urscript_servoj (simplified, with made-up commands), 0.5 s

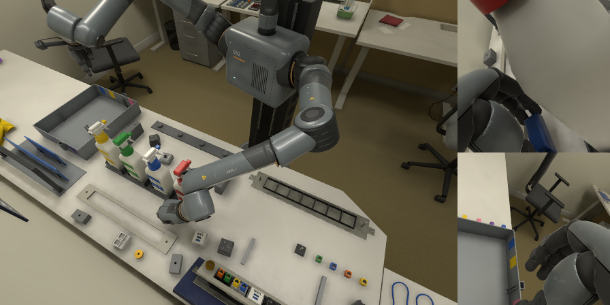R joints 133 76 -132 95 99 -103 132, 551 -444 317, 0 -1 -100, -31 -95 1, 36, tips 17 21 124, 26 73 125, 6 73 125, -13 40 66. L joints 90 55 -103 81 132 -34 -43, 660 136 50, 1 -1 -100, -44 90 -2, 44, tips 17 -16 124, 26 -76 124, 6 -77 124, -13 -41 63. Torso joints 576. Base. Camera 755 463 794, -45 -41 -79, -67 74 0
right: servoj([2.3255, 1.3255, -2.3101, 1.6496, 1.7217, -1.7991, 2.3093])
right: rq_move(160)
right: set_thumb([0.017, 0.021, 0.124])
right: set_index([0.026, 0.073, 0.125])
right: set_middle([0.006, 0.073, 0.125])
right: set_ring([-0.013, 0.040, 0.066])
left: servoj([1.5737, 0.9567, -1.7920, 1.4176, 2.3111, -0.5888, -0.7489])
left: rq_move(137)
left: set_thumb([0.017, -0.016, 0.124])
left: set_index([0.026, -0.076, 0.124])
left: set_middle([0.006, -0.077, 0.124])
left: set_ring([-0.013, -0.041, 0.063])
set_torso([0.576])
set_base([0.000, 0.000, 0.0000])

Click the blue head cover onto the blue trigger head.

right: servoj([2.3262, 1.3270, -2.3105, 1.6519, 1.7210, -1.7987, 2.3104])
left: servoj([1.8932, 0.9838, -1.9530, 1.4826, 2.3051, -0.5893, -0.3674])
left: rq_move(179)
left: set_thumb([0.018, -0.025, 0.123])
left: set_index([0.026, -0.070, 0.124])
left: set_middle([0.006, -0.070, 0.123])
left: set_ring([-0.013, -0.042, 0.058])
